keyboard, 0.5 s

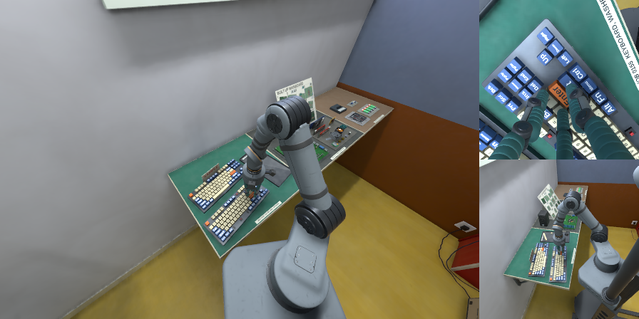R 62 744 437, 0 100 0, 76 0 -65, 30. Base. Camera 790, 0 74 67, 100 0 0

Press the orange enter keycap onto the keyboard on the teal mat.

> d3 s3 x29
